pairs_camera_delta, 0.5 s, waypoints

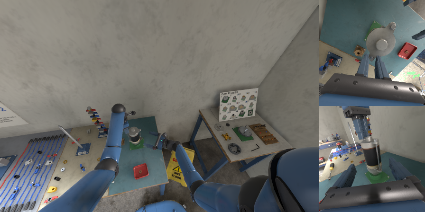R -85 248 861, -94 -17 29, 33 -66 67, 94. L -243 181 836, 0 71 70, 51 60 -61, 21. Base. Camera 939, 0 -71 -70

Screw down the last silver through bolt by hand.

R: position x=+0 y=+0 z=+0 | L: position x=+0 y=+0 z=-1 rotation rx=+0.0 ry=-9.1 rz=-9.0 grip=-21 | base forward=+0 left=+0 turn_left=+0.0
